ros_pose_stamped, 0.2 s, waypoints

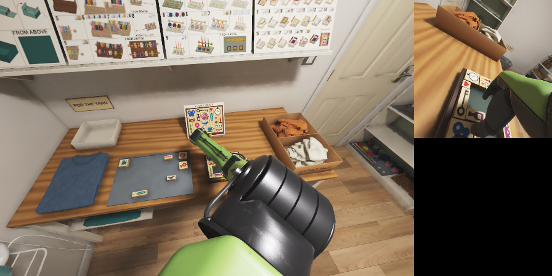R 354 -496 79, -3 -3 -100, -85 -53 4, 36, tips 15 12 125, 15 82 126, 6 43 74, -10 40 66. Base. Head -52 49. Camera 95 -63 828, 41 -52 -75, -78 -62 0
pose: {position: {x: 0.3541, y: -0.4955, z: 0.0790}, orientation: {x: 0.875, y: -0.484, z: -0.006, w: 0.019}}
gripper: {position: 0.0358}
thumb: {thumb_x: 0.0150, thumb_y: 0.0117, thumb_z: 0.1247}
index: {index_x: 0.0146, index_y: 0.0819, index_z: 0.1255}
middle: {middle_x: 0.0062, middle_y: 0.0432, middle_z: 0.0742}
ring: {ring_x: -0.0100, ring_y: 0.0402, ring_z: 0.0659}
base: {forward: 0.0000, left: 0.0000, turn_left: 0.000}
head: {pan: -0.901, tilt: 0.851}

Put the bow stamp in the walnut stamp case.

pose: {position: {x: 0.3555, y: -0.4945, z: 0.0788}, orientation: {x: 0.875, y: -0.484, z: -0.008, w: 0.021}}
gripper: {position: 0.0360}
thumb: {thumb_x: 0.0149, thumb_y: 0.0116, thumb_z: 0.1247}
index: {index_x: 0.0147, index_y: 0.0826, index_z: 0.1255}
middle: {middle_x: 0.0062, middle_y: 0.0433, middle_z: 0.0734}
ring: {ring_x: -0.0100, ring_y: 0.0402, ring_z: 0.0652}
base: {forward: 0.0385, left: 0.0018, turn_left: 0.100}
head: {pan: -0.898, tilt: 0.851}
